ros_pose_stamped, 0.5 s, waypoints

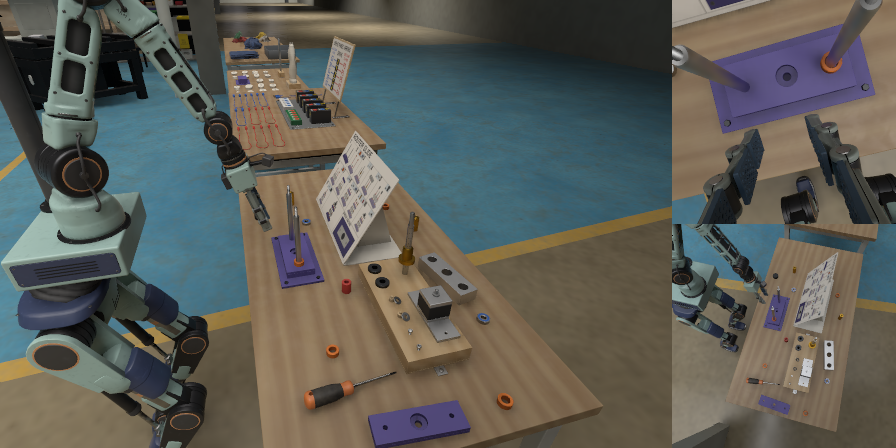R 418 72 146, 30 0 -96, 0 -100 0, 46. Base. Camera 377 -860 699, 22 82 -53, 97 -26 0
pose: {position: {x: 0.4184, y: 0.0722, z: 0.1463}, orientation: {x: 0.989, y: -0.001, z: 0.150, w: 0.000}}
gripper: {position: 0.0460}
base: {forward: 0.0000, left: 0.0000, turn_left: 0.000}

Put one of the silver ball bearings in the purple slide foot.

pose: {position: {x: 0.4472, y: 0.1792, z: 0.1165}, orientation: {x: 0.997, y: -0.003, z: 0.073, w: -0.001}}
